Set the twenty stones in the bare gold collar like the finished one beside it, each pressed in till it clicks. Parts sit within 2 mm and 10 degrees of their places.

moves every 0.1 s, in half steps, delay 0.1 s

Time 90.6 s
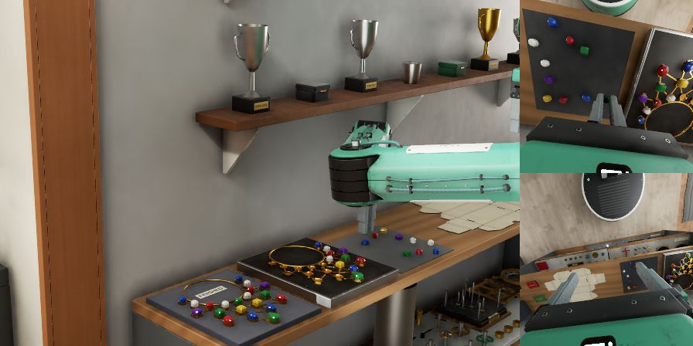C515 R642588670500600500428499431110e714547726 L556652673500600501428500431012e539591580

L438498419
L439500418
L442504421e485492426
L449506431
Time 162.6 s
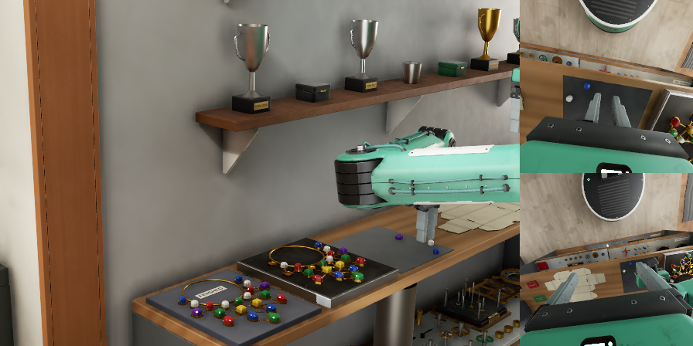C515 R642588670500600500428500431110e714547726 L593654670500600500428500430022e543594589

L536506528
L521502514
L508500504
hold
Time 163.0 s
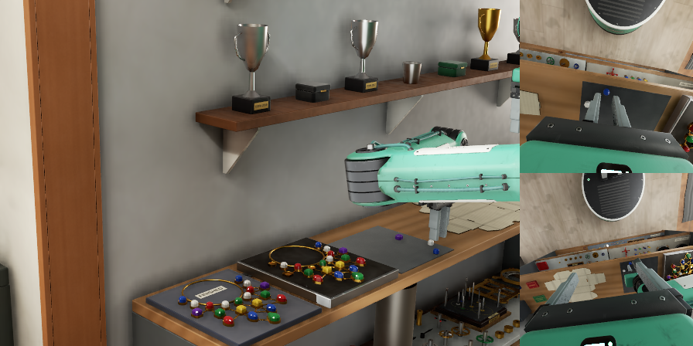C515 R642588670500600500428500431110e714547726 L600655676500600500428500430022e549596598

hold
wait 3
L499498496
hold
hold
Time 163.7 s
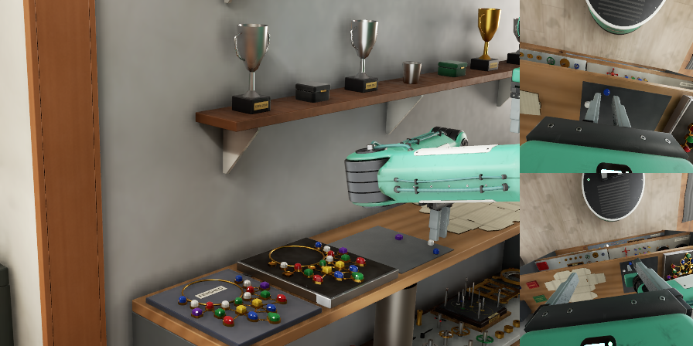C515 R642588670500600500428499431110e714547726 L600655676500600500428500430022e549596598

hold
L500516497
L500532497
L500534497
L499524498
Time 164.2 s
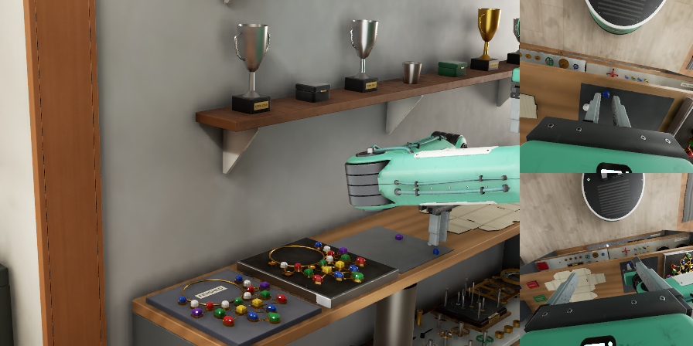C515 R642588670500600500428499431110e714547726 L600659675500600500428500430022e549598597

L499514498
L502508499
hold
hold
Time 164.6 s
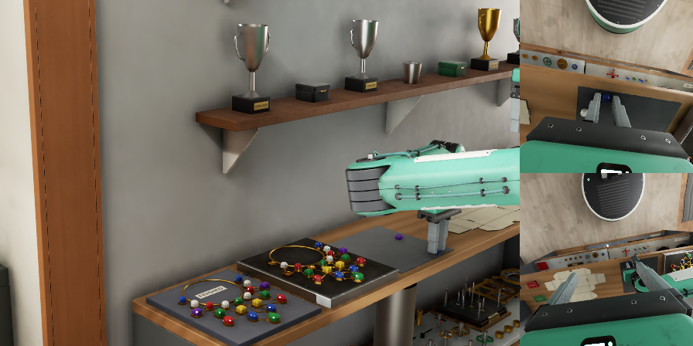C515 R642588670500600500428500431110e714547726 L600663676500600500428500430022e550601597

L500498497500500500478
hold
hold
hold
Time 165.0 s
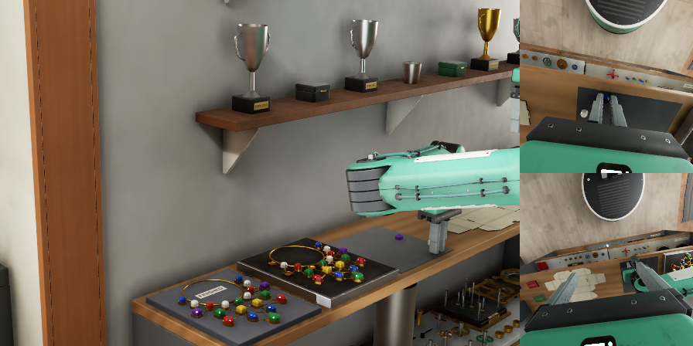C515 R642588670500600500428500431110e714547726 L600663676500600500428500430013e550601597

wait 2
L498482497
L491466494
L477456490e484474485
L460454483e476468475
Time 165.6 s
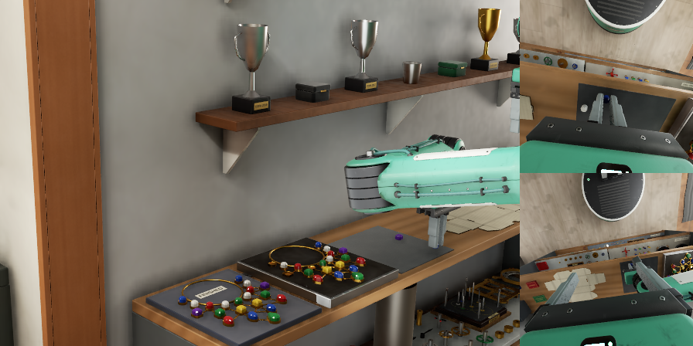C515 R642588670500600500428499431110e714547726 L598659675500600500428500430013e549599597

L436462475
L413476467
L405490463
L405498463
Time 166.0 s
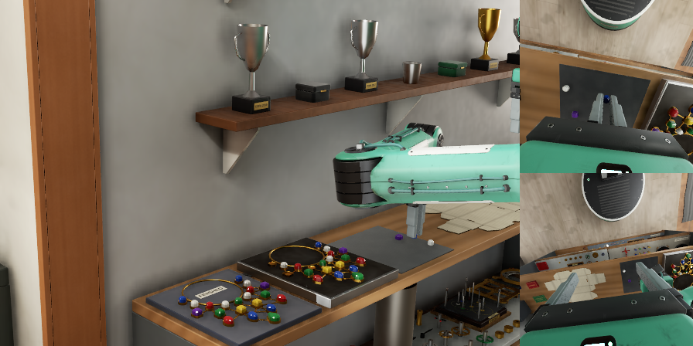C515 R642588670500600500428499431110e714548726 L582652670500600500428500430013e542593587

L404498464e475490439
L404498464e478488444
L407498465e482494446
L405498463e485494449
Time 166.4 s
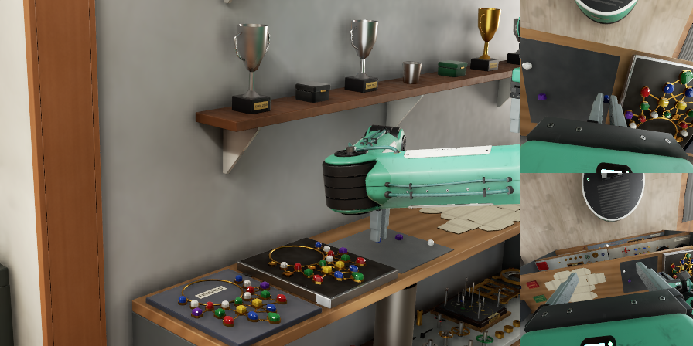C515 R642588670499600500428499431110e714547726 L561652662500600500428500430013e536592574

L407498465e487490452
L407498465
L407498465
L407498465
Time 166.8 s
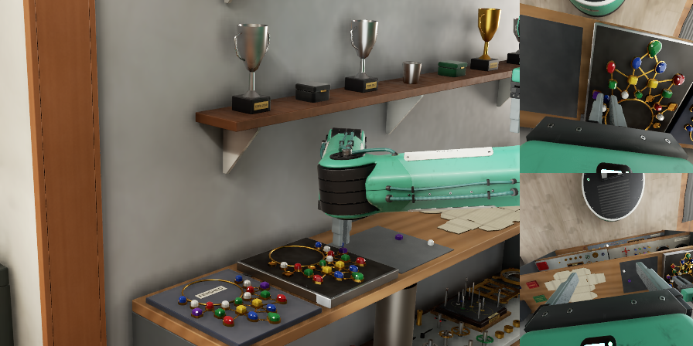C515 R642588670500600500428500431110e714547726 L539652655500600500428500430013e533590562

L405498466
L407498465
L412502466e497492482
L420504470
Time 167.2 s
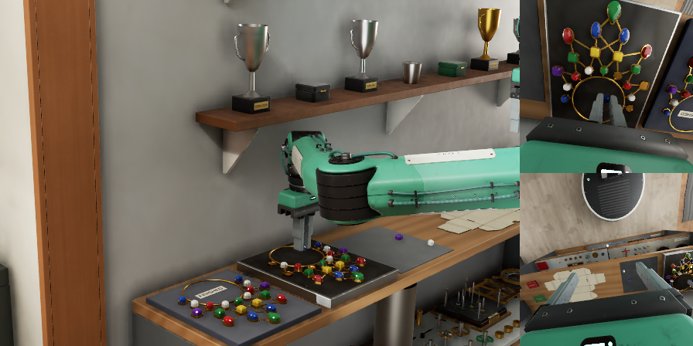C515 R642588670500600500428500431110e714547726 L518652647500600500428500430013e532590555

L438504477
L457504482500500500500
L476500491
L492498496
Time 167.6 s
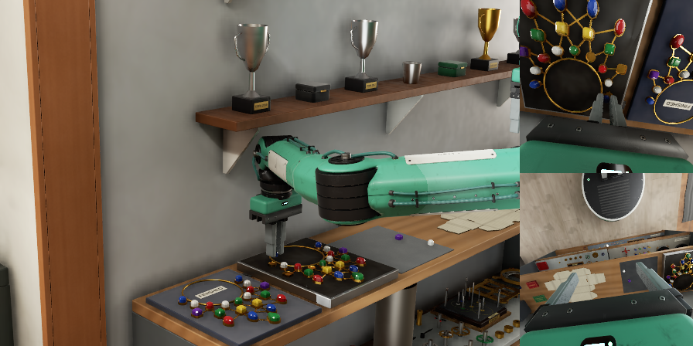C515 R642588670500600500428500431110e714548726 L505653642500600500428500430013e532589553

L499498498
L502498499
hold
hold
hold
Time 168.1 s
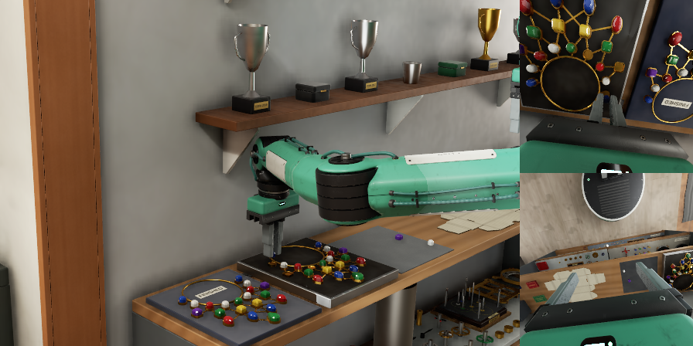C515 R642588670500600500428500431110e714548726 L504654642500600500428500430013e532589553

hold
hold
L503496500
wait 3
L503508498
L503516498
